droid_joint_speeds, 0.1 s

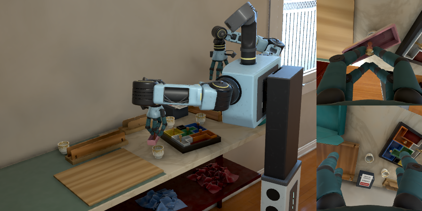R joints 115 85 -88 128 -72 109 136, 337 -319 300, 0 0 -100, 0 100 0, 112, tips 19 -66 131, 19 66 131, -19 66 131, -19 -66 131. L joints 102 43 -109 112 -87 78 -31, 429 148 136, 0 2 -100, -14 -99 -2, 8, tips 19 13 130, 19 -12 131, -19 -5 130, -19 5 130. Torso joints 793. Base. Camera -546 1488 872, 55 -76 -34, -82 -56 -6

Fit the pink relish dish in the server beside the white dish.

[0.00, 0.00, 0.00, 0.00, 0.00, 0.00, 0.00, 0.00, 0.000, 0.000, 0.000, 0.000, 0.000, 0.000, 0.000, 0.000, 0.000, 0.000, 0.000, 0.000, -0.10, -0.72, 0.16, 0.01, -0.06, 0.00, -0.26, 1.00, 0.000, 0.000, 0.000, 0.000, 0.000, 0.000, 0.000, 0.000, 0.000, 0.000, 0.000, 0.000, 0.000, 0.000, 0.000, 0.00]
